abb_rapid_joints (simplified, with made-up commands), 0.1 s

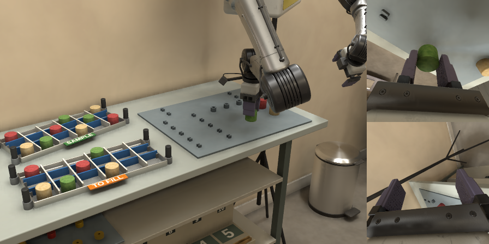R joints -62 34 -77 108 -75 -114 57, -250 -231 160, 37 -62 -69, -49 50 -71, 94. L joints -39 26 -57 133 -21 -91 57, -5 88 84, 0 -1 -100, -2 -100 1, 37. Torso joints 561. Base. Camera -371 1382 644, 39 -82 -42, -90 -43 0
T_ROB_R: MoveAbsJ [-61.8,34.3,-77.0,107.9,-75.0,-114.4,57.0], v10, fine, tool0;
T_ROB_R: g_MoveTo 94.0;
T_ROB_L: MoveAbsJ [-39.3,25.5,-57.4,133.3,-20.6,-91.2,56.9], v10, fine, tool0;
T_ROB_L: g_MoveTo 37.2;
Set_torso [560.9];
Set_base [0.0,0.0,0.0];

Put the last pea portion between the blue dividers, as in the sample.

T_ROB_L: MoveAbsJ [-37.1,32.5,-50.3,137.4,-11.0,-90.5,55.4], v400, fine, tool0;
T_ROB_L: g_MoveTo 33.3;
